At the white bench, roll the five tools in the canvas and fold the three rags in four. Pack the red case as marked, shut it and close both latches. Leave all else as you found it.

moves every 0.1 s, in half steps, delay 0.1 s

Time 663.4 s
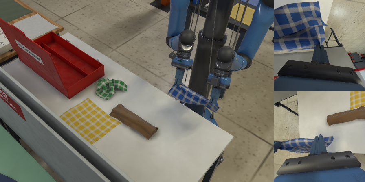C546 R557755509484585450423521560002e563755599 L595755476483586451569475432002e650752549

B498503489
hold
hold
hold
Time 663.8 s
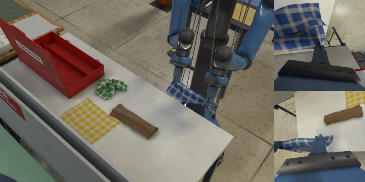C546 R556755509483585450424521561002e564755601 L593755476482586452568475431002e650752549

hold
hold
hold
hold
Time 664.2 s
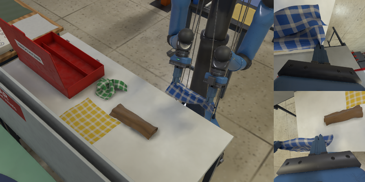C546 R556755510484585450424521561002e564755601 L593755476483586452568475431002e650752549

hold
R498500499500500500500 L498500499500500500500
hold
hold
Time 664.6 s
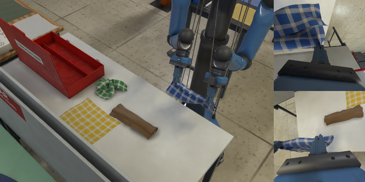C546 R556755509484585450424521561002e564755601 L593755477482586452568475431002e650752549

hold
hold
hold
hold
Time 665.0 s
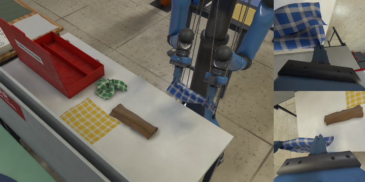C546 R556755509484585450424521561002e564755601 L593755477482586452568475431002e650752549

hold
hold
hold
hold
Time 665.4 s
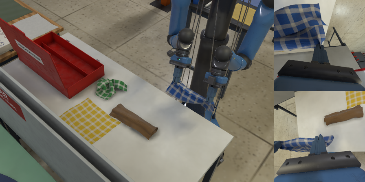C546 R556755509484585450424521561002e564755601 L593755477482586452568475431002e650752549

hold
R512502502 L513502500
R525502504501500498500 L526502503498500496500
R538502507500500497500 L537502504498498496500
R548504507500500497500 L545504508498498496500
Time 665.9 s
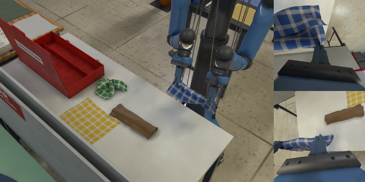C546 R559755510484585450424522561002e564755601 L596755477483586451568475431002e652752550

R551504507500498497500 L549504509498498496500
R551504507500498497500 L548502507497498495500
R551504507500500497500 L547504509
R551504507501500496500 L545504511499498494500
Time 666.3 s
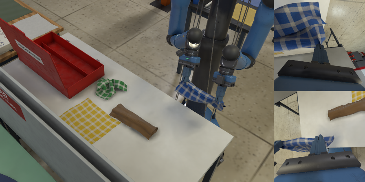C546 R569755511486585449424524560002e563755603 L606755479486585450568472433002e657754555

R551504507 L547504509
R549504509 L547504509
R547504509 L544504509501500498500
R542504508 L541504510
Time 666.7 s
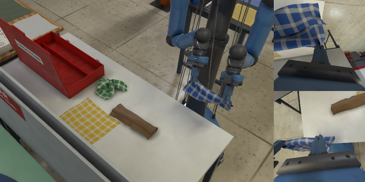C546 R580757513488585449424525560002e563755601 L616757481488585449568470433002e663755560

R533504506 L535504507501500498500
R523504506 L525502504
R513502503 L512500502
hold
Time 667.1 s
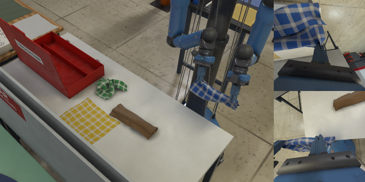C546 R588757515488585449424525560002e563755600 L624757483489586450568470433002e666755565

hold
L499500502
hold
hold
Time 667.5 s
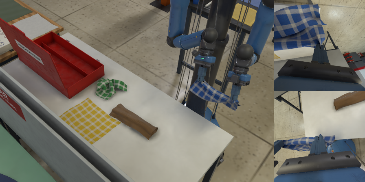C546 R588758515488585449424525560002e563755600 L624757483489586450568470433002e667755565

hold
hold
hold
hold
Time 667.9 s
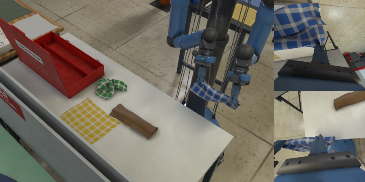C546 R589757515488585449424525560002e563755600 L624757483489586450568470433002e667755565

R500512500504500498500 L501512498506500499500
R500524500508498496500 L500526497508502499500
R493532492510498497500 L493534492508502499500
R487534484511500499500 L487536484510500500500
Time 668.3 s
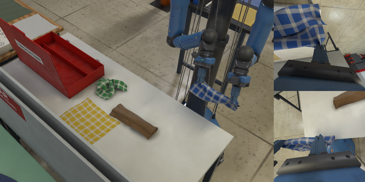C546 R589760515489587452424524560002e563755600 L624760483489588453568472432002e666755565

R482532478510502500500 L482532478510500500500
R477530474507502501500 L477528474507502501500
R476530473507500501500 L476530473507502501500
R476530473507500501500 L474530474
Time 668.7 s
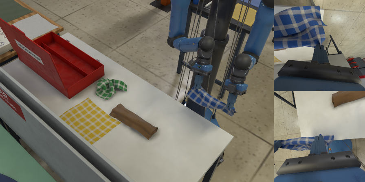C546 R585768510489590459424520562002e564755598 L621768478489591459567477430002e664755560

R476530476508500499500 L476530476503500502500
R477530477507500498500 L477530477
R479530475507500498500 L479530475502500501500
R479532475507500498500 L477530474502502501500
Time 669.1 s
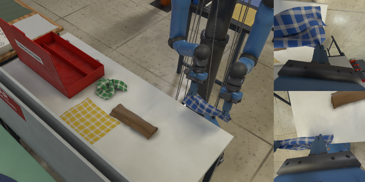C546 R579775504490593464424516563002e565755595 L615775472488592462567480429002e661754556

R477532474507500498500 L479532475503502502500
R476532476506500499500 L479532475
R479532475506500499500 L479532475503500500500
R479532475507500498500 L477532477503500500500
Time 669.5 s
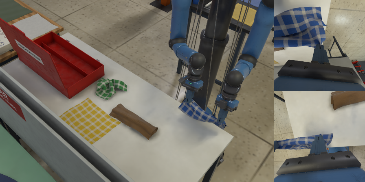C546 R574782499492595469424514564002e566755590 L610782467487592464567482428002e658754552

R477530477508500499500 L477530477503500502500
R476530476508502499500 L479530475
R479532475507502498500 L479530475502502501500
R479532475507500498500 L477532477502502501500
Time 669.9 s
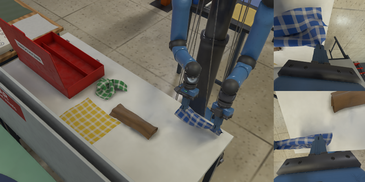C546 R569789493493597475425511565002e566754584 L605789461486593466567484428002e655752547

R477532477506500499500 L476532476503500502500
R476530476506500499500 L479532475
R479530475507500498500 L479530475502500501500
R479530475507500498500 L479530475502502501500
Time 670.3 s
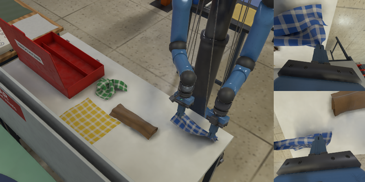C546 R564797487494598480425508566002e565753578 L600797456485594468567486427002e652750541

R479532475507500498500 L479532475503502502500
R476532476508500499500 L479532475
R477532477508500499500 L477530477502500501500
R479530475506500499500 L477530477503500502500
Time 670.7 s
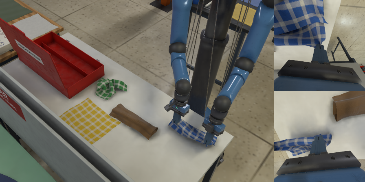C546 R559804482496599487425506566002e564750570 L595804450484594470567488427002e648748535

R479530475506500499500 L479530475
R479530475507500498500 L479530475502500501500
R477530477507500498500 L476532476502502501500
R477532474507500498500 L477532474502502501500
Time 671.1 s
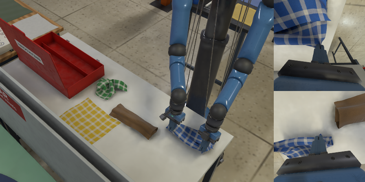C546 R554812476497600492425503566002e562747560 L590812444483594472567490426002e643743527

R477532474506500499500 L479530475500500503500
R479530475504500498500 L479530475498500506500
R479528478504502498500 L479530478495500506500
R481526479504502498500 L482526481495500506500
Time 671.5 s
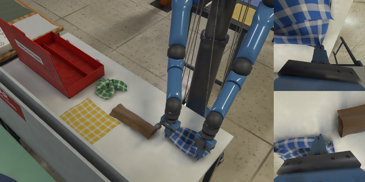C546 R549819471499600497425501566002e559741550 L585819439480594472567492426002e637736518

R485522483504500498500 L484522485496500505500
R489516488 L489516488498500503500
hold
L500500500
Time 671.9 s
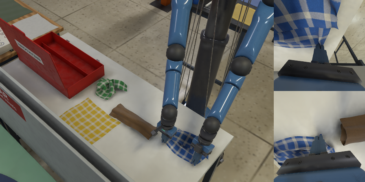C546 R546824467500600500425500566002e556733539 L582824435477592469567492426002e631727510

R502498501500500500500
hold
hold
hold
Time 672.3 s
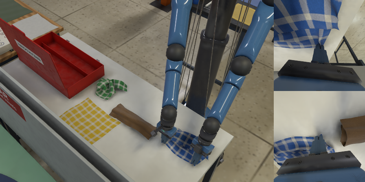C546 R546824467500600500425500566002e556732539 L582824435477592469567492426002e631726509

hold
R497506500 L500500500
R496512499
R497508500
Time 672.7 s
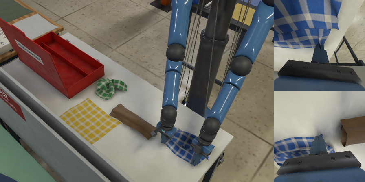C546 R545825466500600500425500566002e556732538 L582824435477592469567492426002e631726509

hold
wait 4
R500500500500500500528
hold
hold
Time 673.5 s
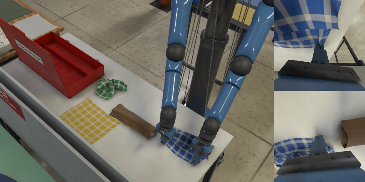C546 R545826466500600500425500566002e555730537 L582824435477592469567492426002e631726509

hold
hold
hold
hold
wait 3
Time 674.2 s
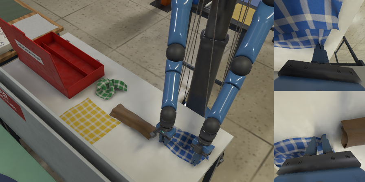C546 R545826466500600500425500566029e555730537 L582824435477592469567492426002e631726509

hold
hold
R497490498
R495480496
R494478495
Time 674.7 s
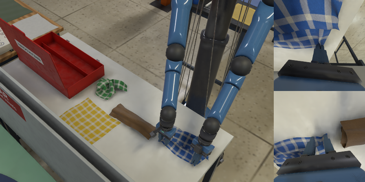C546 R545825466500600500425500566030e555731537 L582824435477592469567492426002e631726509

R495480493501502498500
R498486496
R500494500502500501500 L500500500
hold
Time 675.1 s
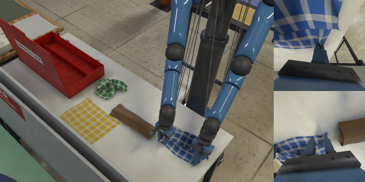C546 R544821465501600500426500567030e555731537 L582824435477592469567492426002e631726509

hold
R500500500
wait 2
R496508499
R492518501497500500500
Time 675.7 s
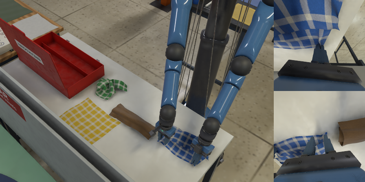C546 R544821465500600501426499567030e555731537 L582824435477592469567492426002e631726509

R490522503
R492522504
R494512501
hold
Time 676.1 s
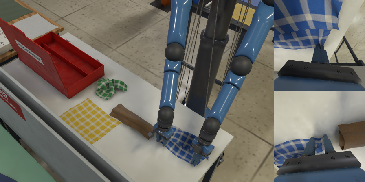C546 R542826465500600500426500567030e553728534 L582824435477592469567492426002e631726509

hold
hold
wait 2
R500502500
hold
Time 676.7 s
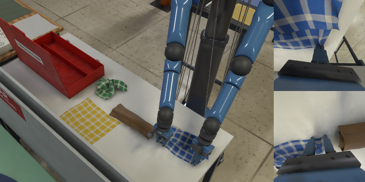C546 R541826465500600500426500567030e553727533 L582824435477592469567492426002e631726509

R502502501500500500496
hold
hold
R499504502
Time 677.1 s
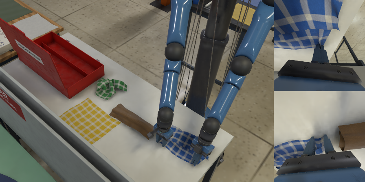C546 R542826465500600500426500567030e553726533 L582824435477592469567492426002e631726509

hold
hold
R500504503500500500495
hold
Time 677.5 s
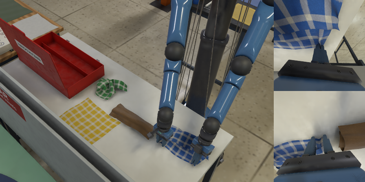C546 R541826465500600499426500567022e553725532 L582824435477592469567492426002e631726509

R500506503
hold
R500504503500500500495
hold
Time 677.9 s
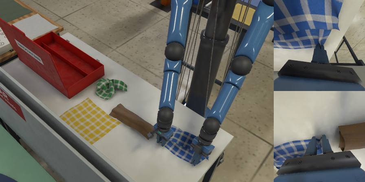C546 R541826465500600499426500567017e553725532 L582824435477592469567492426002e631726509

hold
R500506503
R500506503500500500495
hold
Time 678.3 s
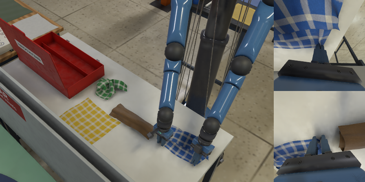C546 R541826465500600499426500567012e553726532 L582824435477592469567492426002e631726509

hold
hold
R500506503500500500496
hold
hold
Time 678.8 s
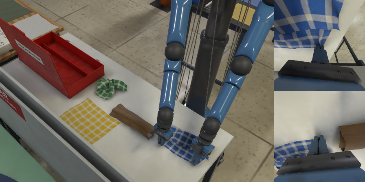C546 R542826465500600499426501567008e553725532 L581824435477592469567492426002e631726509

hold
R499506504502500501497
hold
R499506504500500500504
hold
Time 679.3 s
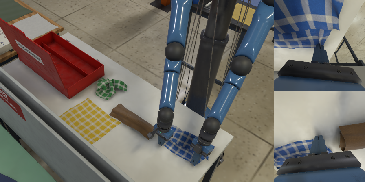C546 R542826465500600499426500567003e553725532 L581824435477592469567492426002e631726509

R498506506502500501495
R499504504
R499504504
R499506504
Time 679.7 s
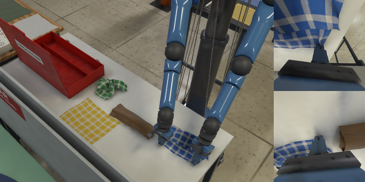C546 R542826465500600499426500567002e553725532 L581824435477592469567492426002e631726509

hold
hold
hold
hold
R498504506
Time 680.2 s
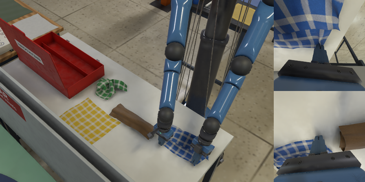C546 R542826465500600499426500567002e553725532 L581824435477592469567492426002e631726509

hold
hold
R502490507500498500500 L503488500
R505474509499498502500 L503476502
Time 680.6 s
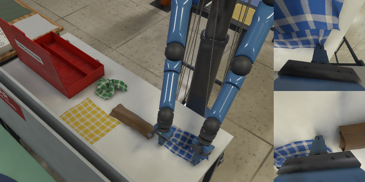C546 R542826465500600499426500567002e553726532 L581824435477592469567492426002e631726509

R510458513495500503500 L508464506
R515446517492500504500 L510452510497500500500
R518440522491498505500 L515444517
R520440526489500507500 L519442521498500499500
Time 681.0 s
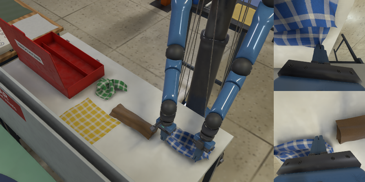C546 R544816467498600494425502566002e556738546 L583815436477592469567492426002e637736518

R522442527488500506500 L521442522
R522442527487500507500 L521442522
R522442527487500507500 L521442522
R523442529488500506500 L523442523
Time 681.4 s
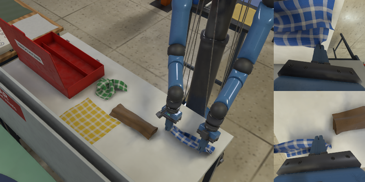C546 R549803473493598484425505566002e560747561 L587803441477592468567491426002e643743527

R523440529488500506500 L523440523
R523440529487500507500 L521440525
R525444530489500507500 L524444527499502502500
R528450532491500505500 L528448530496502502500
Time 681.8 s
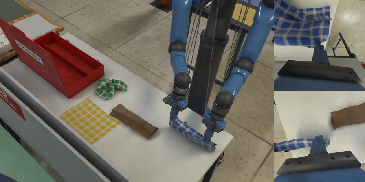C546 R556788480488595473425509565002e564752573 L593788448476592468567491426002e648747534

R531452535491500505500 L531448532496500502500
R531450535491500505500 L532448533496500502500
R531450535492500504500 L532450533496500502500
R531450535492500504500 L531450532496500502500
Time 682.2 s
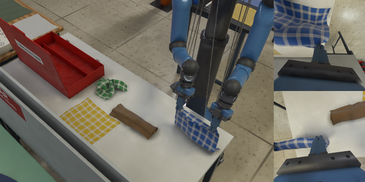C546 R562779487485593466424511565002e565753580 L599778454475590465567490426002e651750539

R531450535491500505500 L531450532498500503500
R529452534491500505500 L531450532498500503500
R531452535492500504500 L532450533495500503500
R533452536492500504500 L532450533495500503500
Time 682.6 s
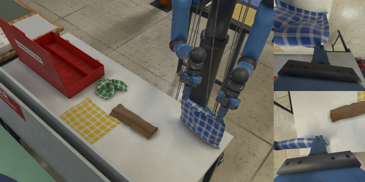C546 R569768494481590460424513564002e566754586 L605767461472589463567490427002e655752544

R534458537495500503500 L535456536496500502500
R536464542496500502500 L540462542496500502500
R538470543496500502500 L540468542496500502500
R536472542496500502500 L537472540496500502500
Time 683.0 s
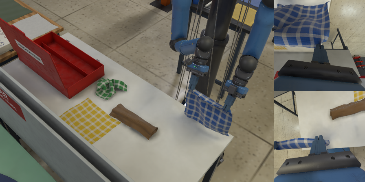C546 R577758503480587455424515563002e567755590 L613758470470587460567489427002e659753550

R531476535498500503500 L531474535
R524482527499500502500 L526480528499500502500
R513488516 L516488515499500502500
R503496505 L506496505
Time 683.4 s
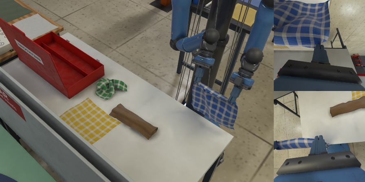C546 R583754510478586453424515563002e567755592 L620753477469585458568489427002e663754557

R500500500 L502498501
hold
hold
hold
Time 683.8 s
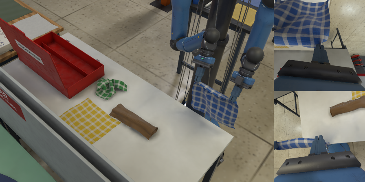C546 R583753510479586453424515563002e568755592 L620753477469585458568489427002e663755557

hold
hold
hold
hold
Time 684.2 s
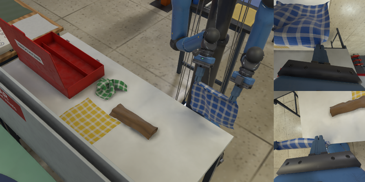C546 R583753510479586453424515563002e568755592 L620753477469585458568489427002e663755557

hold
hold
hold
hold
